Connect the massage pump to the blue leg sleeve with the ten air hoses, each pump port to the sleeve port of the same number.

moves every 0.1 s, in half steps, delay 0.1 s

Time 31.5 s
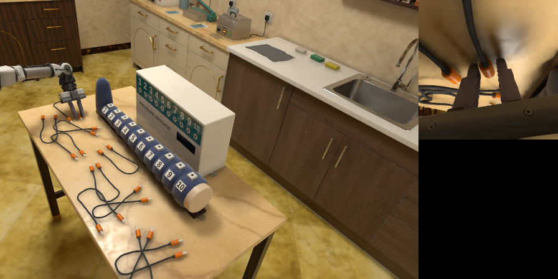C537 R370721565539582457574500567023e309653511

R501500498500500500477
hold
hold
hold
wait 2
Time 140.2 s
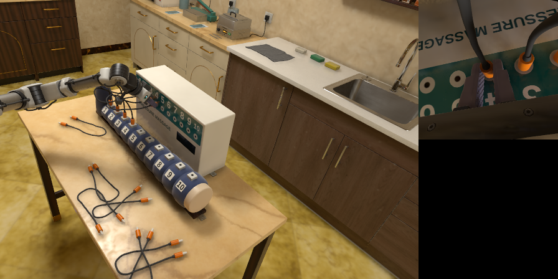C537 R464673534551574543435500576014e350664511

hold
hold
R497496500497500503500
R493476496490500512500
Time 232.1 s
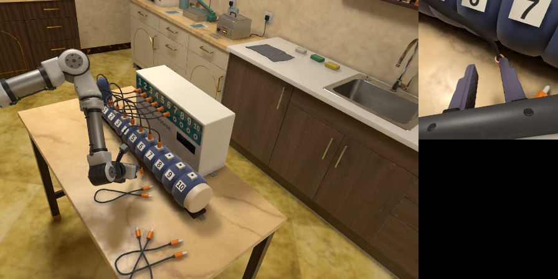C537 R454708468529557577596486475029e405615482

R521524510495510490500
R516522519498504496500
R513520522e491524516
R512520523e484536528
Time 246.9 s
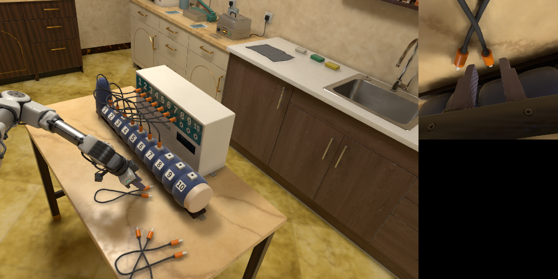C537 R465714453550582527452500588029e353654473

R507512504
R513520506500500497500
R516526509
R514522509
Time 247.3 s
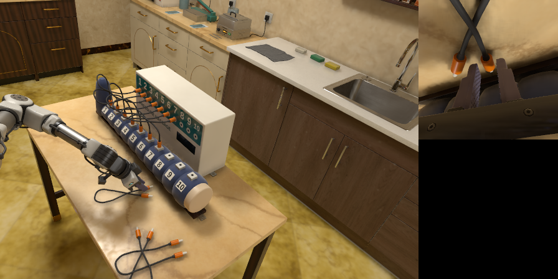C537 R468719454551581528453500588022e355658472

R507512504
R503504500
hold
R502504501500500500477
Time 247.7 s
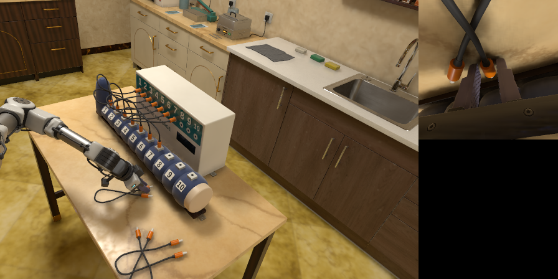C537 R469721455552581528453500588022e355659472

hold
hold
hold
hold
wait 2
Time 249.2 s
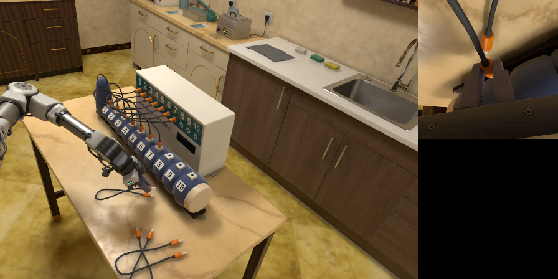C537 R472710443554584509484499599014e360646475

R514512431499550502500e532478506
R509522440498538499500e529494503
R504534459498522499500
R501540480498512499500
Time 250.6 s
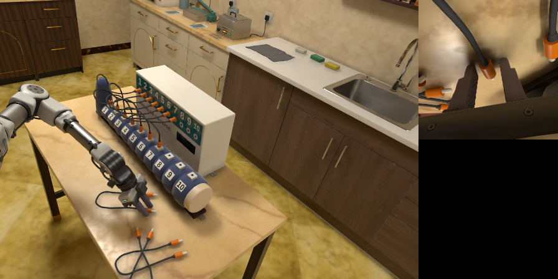C537 R475720428553584489519500598030e367647476

R479468506
R473462516500496500500
R466470547500492500500e450454494
R461482577500488500500
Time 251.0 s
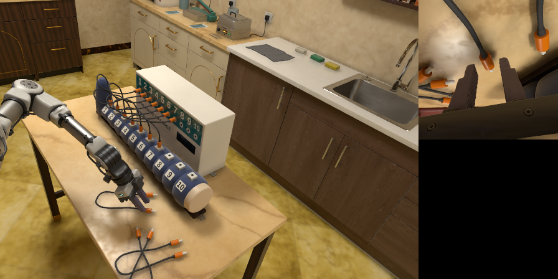C537 R470714430554584490518500598030e359640476

R464490583500488500500
R473492566500490500500
R486496535500494500500
R496500515
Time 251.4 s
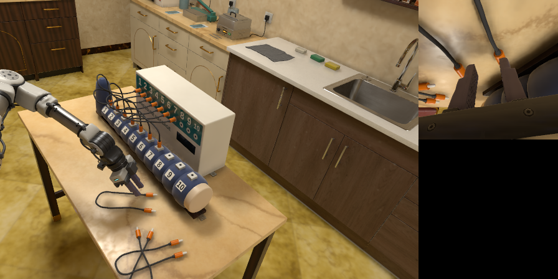C537 R464712444554584494510500599030e350635474

hold
R500500500
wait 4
R501500498
hold
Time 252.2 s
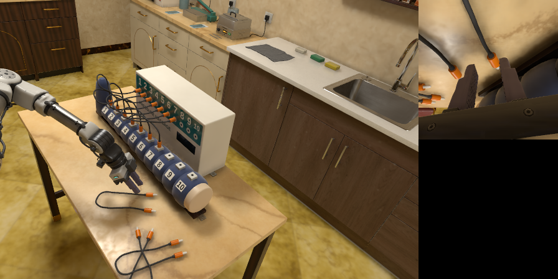C537 R463712446554584495509500600030e349635474

hold
hold
R517514501501488493500
R534526503500478484500
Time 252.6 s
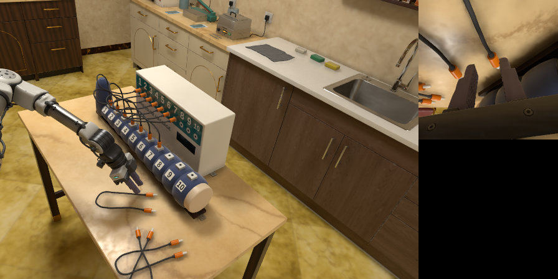C537 R464712446555584496509500600030e349635474

R541532501500480482500
R537530503500486487500
R528530500501492493500
R523526501
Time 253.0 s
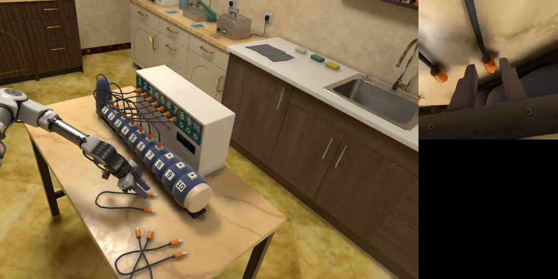C537 R472719446563577503495500600030e351654472

R513516500
hold
R503504500500500500470
hold
hold
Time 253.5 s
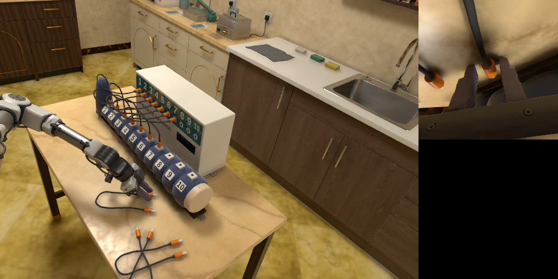C537 R474720446564577503495500600030e352656472

hold
hold
hold
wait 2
R499484504502500501500
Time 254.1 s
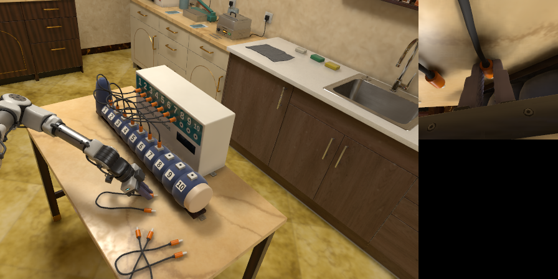C537 R474720446564577503495500600014e353656472

R499462504507502504500e509458511
R496434502521506512500
R492418501536512522500
R487416502548518533500
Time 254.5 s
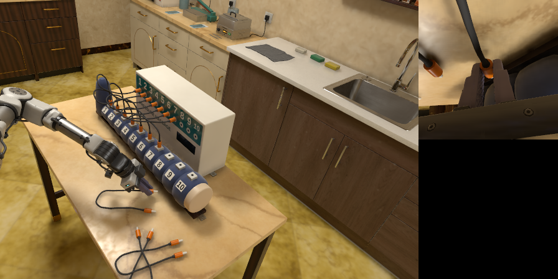C537 R473713447561579507497493600013e355648474

R482424503555524544500e601354507
R480434502557526551500e614354492
R480438502554528556500e616366475
R480440502549528560500e605414471
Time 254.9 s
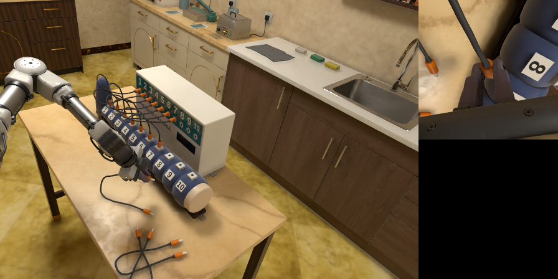C537 R470698447540586531519459589013e374620476

R480440502545526564500e596468479
R480442502540526568500e596478473
R482444503536524572500e595456462
R485444508531522575500e591448451
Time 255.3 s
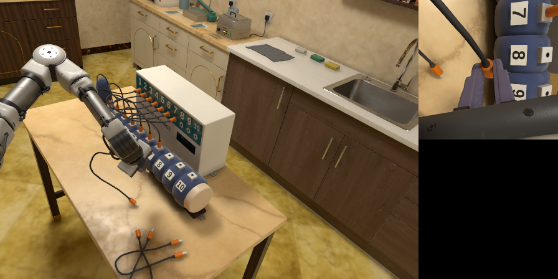C537 R466686447511583554556450566013e394608471

R491448511525520576500e585458449
R502454523521518578500e582466446
R516464534516514574500e579480449
R537486547510508553500e562502466
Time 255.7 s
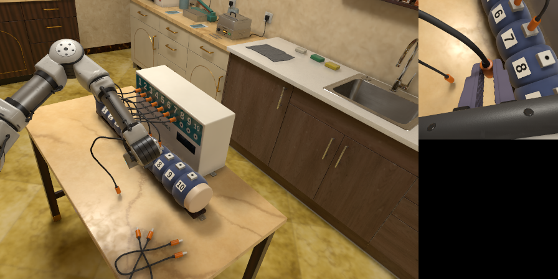C537 R464675450479568570586478547013e412599460

R550510555504504529500e545522483
R549522554502502513500e531528495
R540520542502502504500e521524497
R523512522500502500500
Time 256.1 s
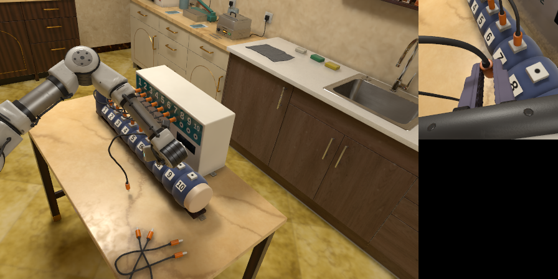C537 R473675460464557574590500543013e423601455

hold
hold
R500500500
hold
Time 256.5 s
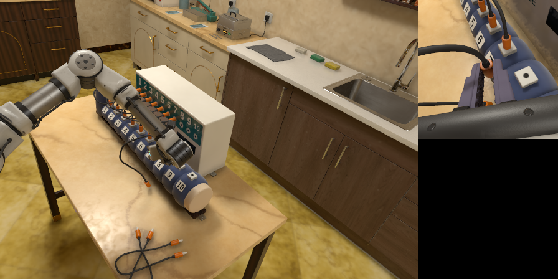C537 R476676463465556575590500543013e424603455

hold
hold
hold
hold
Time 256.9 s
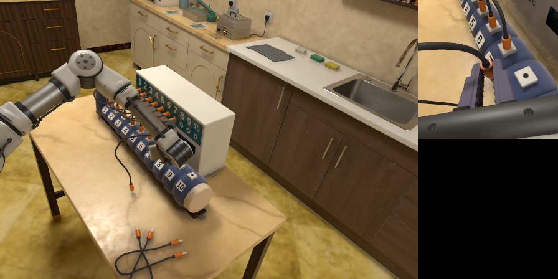C537 R476676463465557575590500543013e424603455

hold
hold
hold
hold
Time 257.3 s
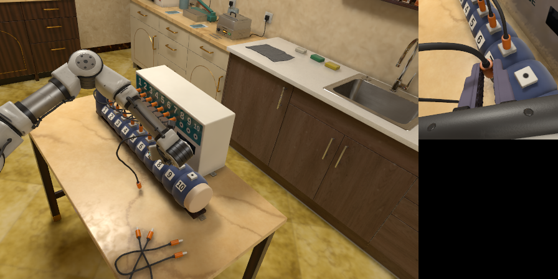C537 R476676463465557575590500543013e424603455

hold
R518504507
R534506516
R544508519
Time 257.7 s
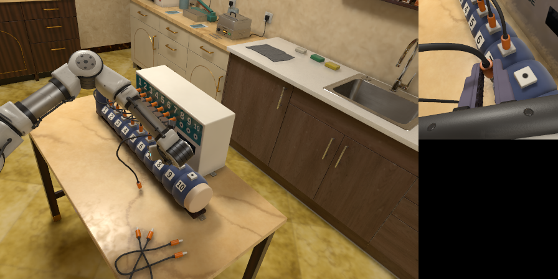C537 R478677464465557574590500543013e426605455

R543506518
R538508517
R530512515
R518514510e515508492
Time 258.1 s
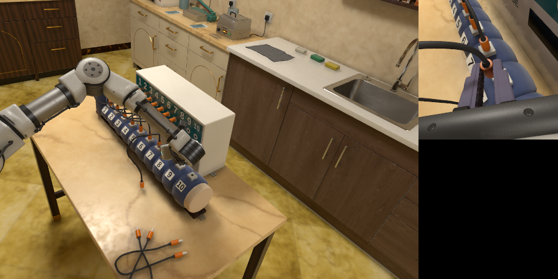C537 R486679467464557574590501543013e430609453

R506514502
R501516498
R500518500
R500518500
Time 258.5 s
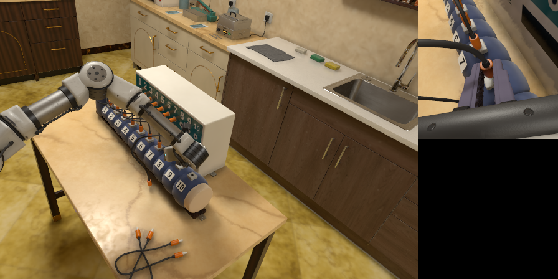C537 R488681468465557575590500543013e432610452

R500520500
R503522500
R503526500
R503528500496502499500
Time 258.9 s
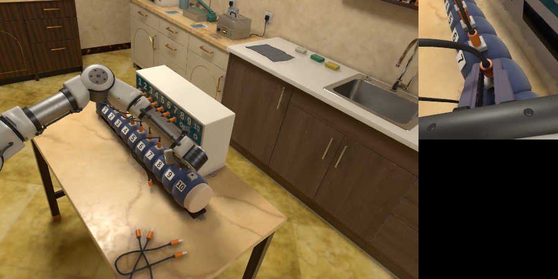C537 R488684468464556575590500543013e432612452

R502534501494502498500
R502542501
R502546501491502498500
R502546501
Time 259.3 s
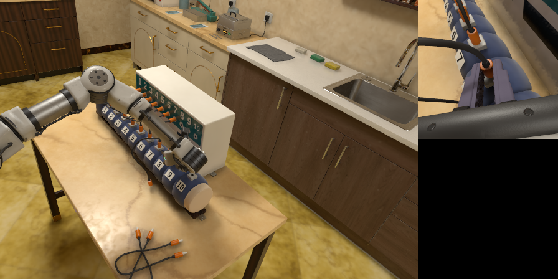C537 R488685468464555576590499543013e433613452

R503538500
R503522500493500499500
R503512500
R503502500496502499500
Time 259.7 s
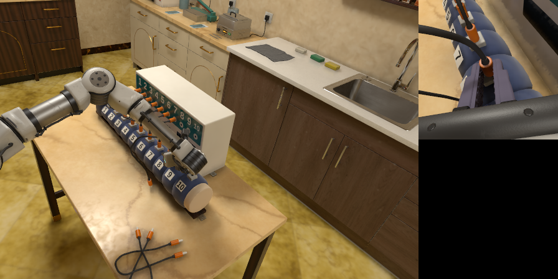C537 R488686468464555575590500543014e433614453

R503496500497502500500e500488497
R503494500
hold
hold
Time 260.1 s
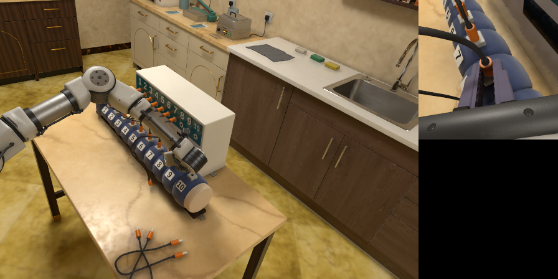C537 R488686468464557574590501543013e432613453

R500500500500500500500
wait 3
R500500500500500500516
hold
hold
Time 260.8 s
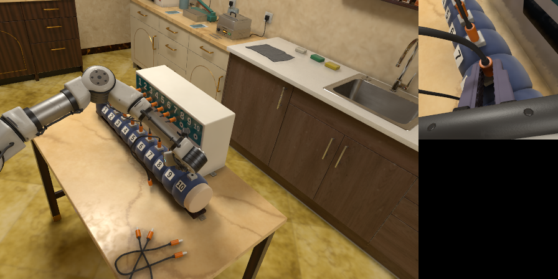C537 R488686468464557574590501543013e432613453

hold
hold
hold
R502498494
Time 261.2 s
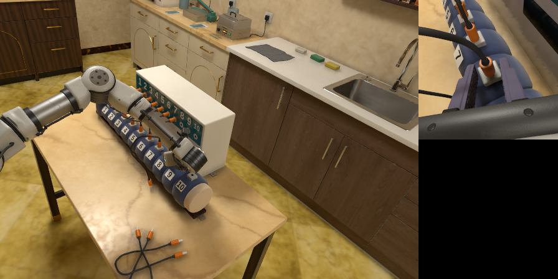C537 R488686468464557574590501543029e432613453

R510490479503502500500
R507490461501508498500
R482502443499526492500
R449520439499544486500e455462522
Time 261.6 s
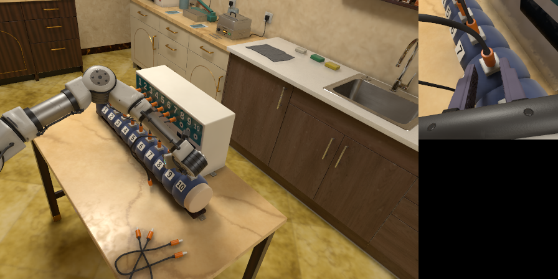C537 R487685461472557577594498535029e432611452

R423534446500558484500
R414548456503564484500
R424572470504568483500e436518548
R443588481506564484500e454550545
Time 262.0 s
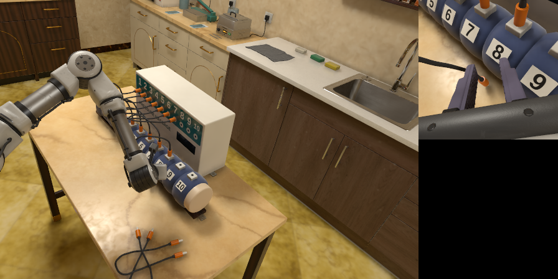C537 R473693452509556582599487497029e422605458

R468590491506550487500e472568539
R490572499503534490500e477570530
R500540500502518494500e485542521
Re494516508
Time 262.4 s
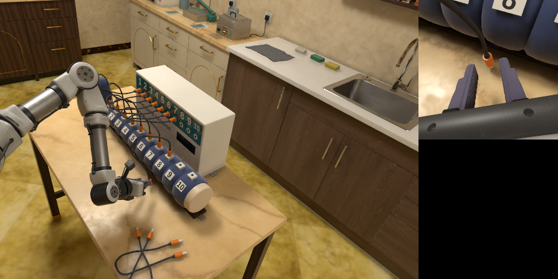C537 R467710451540552576592479466029e414617466

hold
hold
R504502501497486500500
R507504501496472502500
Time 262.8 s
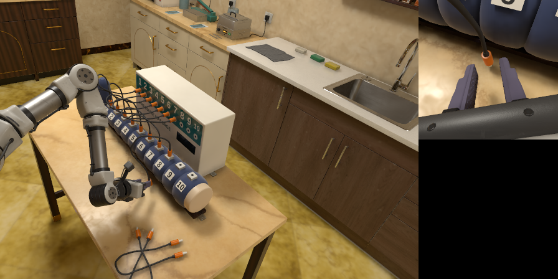C537 R467710451541551576591479465029e414619467

R510508503496466502500
R510510506497468500500
R508514515500476500500
R507516519500486500500
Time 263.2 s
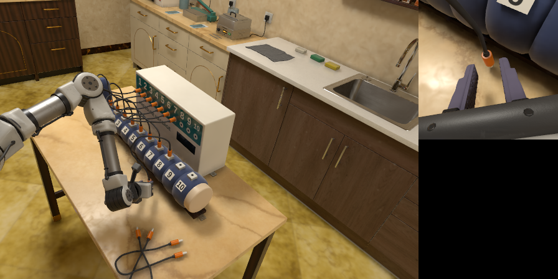C537 R469711452522553582597479488029e417626466

R506516524
R505516525
R505516525
R505514522
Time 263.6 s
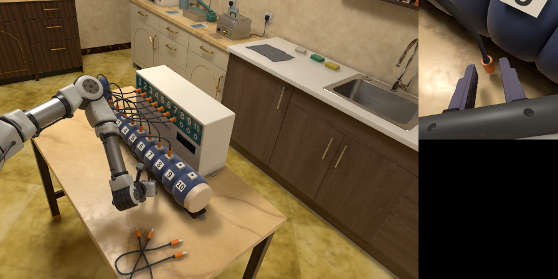C537 R471715457519553582597479492029e417629467

R504508514
R500504506
hold
R500500500500500500470
hold
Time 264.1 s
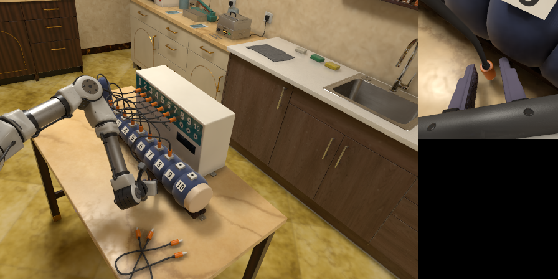C537 R471717459519553582597479491029e416629467

hold
hold
hold
hold
hold
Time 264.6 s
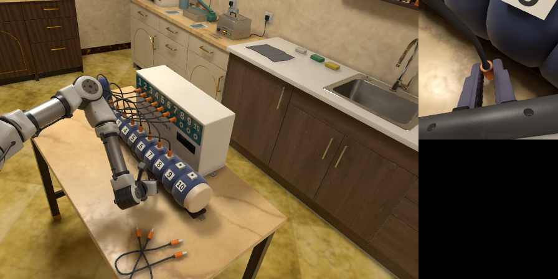C537 R471716459519553582597479491014e416629467

hold
R497482495498498496500e497482500
R493462489493494489500
R490440484487486476500
R490428484481480460500
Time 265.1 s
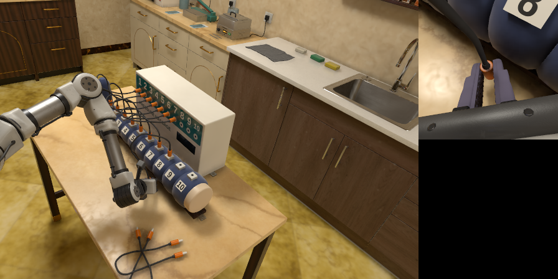C537 R471713458519554582597475493014e415626467

R492428488474472450500
R495436490470468443500
R495444490468464442500
R496448492467462440500e429522519
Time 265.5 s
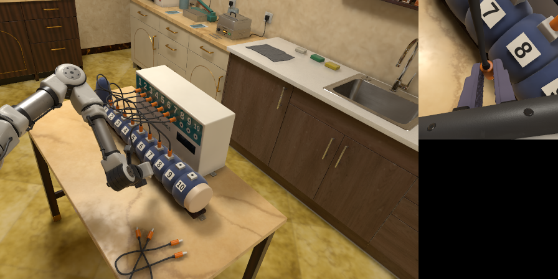C537 R469697455525562574579442522014e397625474

R496450492464460443500
R496450492463458445500
R494452492461456447500
R495452493462456449500
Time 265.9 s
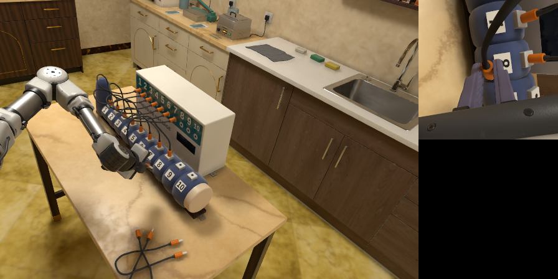C537 R468687454530569566545429554014e386630476

R498452496460454451500
R501450498459452452500e465502502
R506450502458452457500e469486503
R510448506457452458500
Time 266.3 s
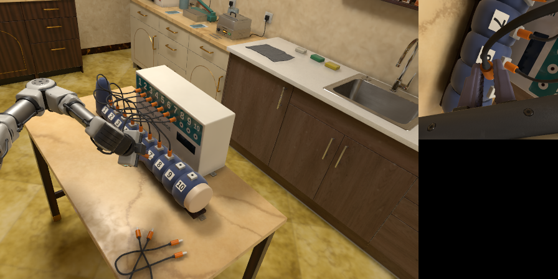C537 R467675453537576554491445583014e375637477

R521448515455450460500e484510500
R534450531457450464500
R551454551462456471500
R567470567468466476500
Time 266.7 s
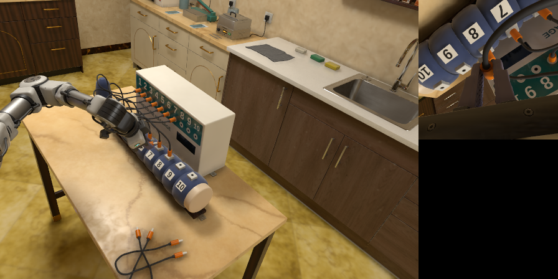C537 R472665456540580544455476586014e373639477

R572492576477476483500e527518499
R566516574486484488500e528516498
R555538565495490493500e524524497
R544552556e517528496
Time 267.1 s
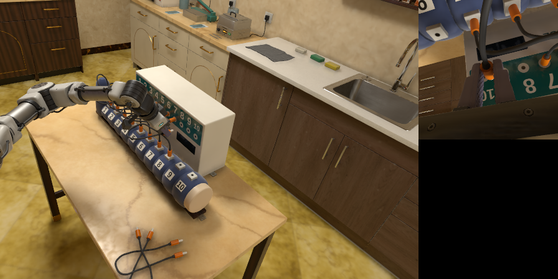C537 R485663471543583536437499577014e379644477

R535552545e516538493
R527542533
R514526517
hold
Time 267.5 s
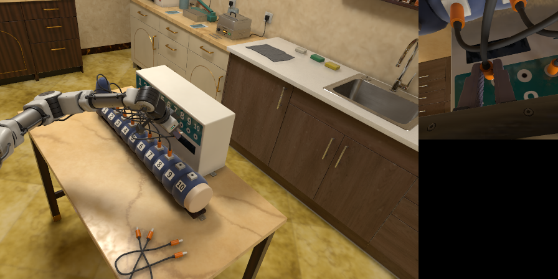C537 R494673481543582537435500576014e383652475

hold
hold
hold
R493500518499500502500
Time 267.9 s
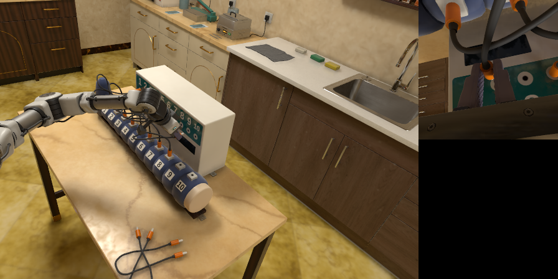C537 R494673481543582537435500576014e383652475

R484500534
R478500544
R478500544
R484500541499500502500
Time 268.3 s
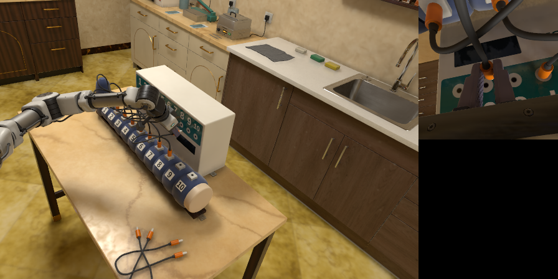C537 R491673488543583537435500576014e379653476

R492500535
R501500524
R507500516e502494501
R511500512e509488502
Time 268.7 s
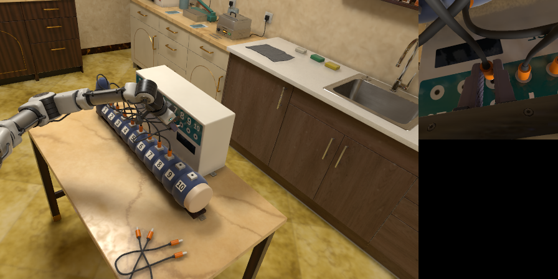C537 R489673494542583536435500576014e378652476

R512500510
R515500510
R515502513
R516504516501500498500
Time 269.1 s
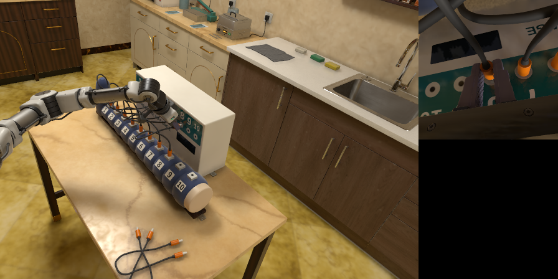C537 R492673496542583536435500576014e380651476

R517504517
R519504518503500497500
R523504522
R528504526504500495500
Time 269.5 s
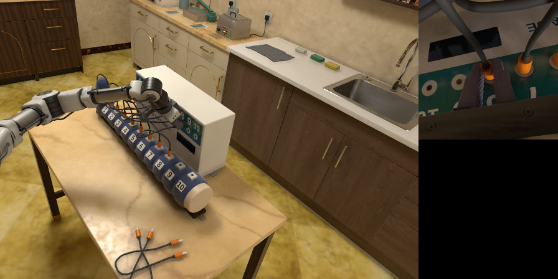C537 R493673497542584535436500577014e382651476

R529504527
R528504526505500494500
R525504526
R517504520505498494500
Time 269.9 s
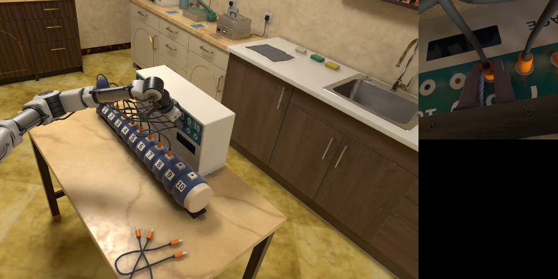C537 R494673498541584535436500577014e383650476

R511504512504498495500
R506504508
R502502504501500498500
R500502503
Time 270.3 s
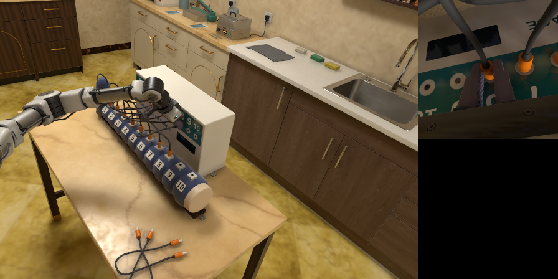C537 R494673498542583536435500576014e383651476

hold
hold
R499502502
R496502499500500500515
hold
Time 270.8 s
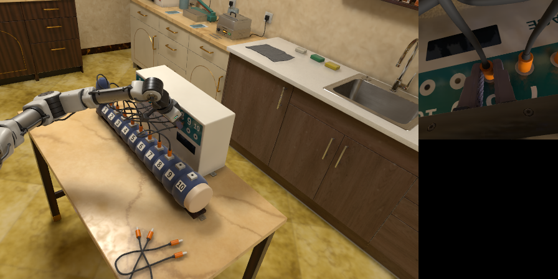C537 R494673498542583536436500577014e382651476

hold
hold
hold
hold
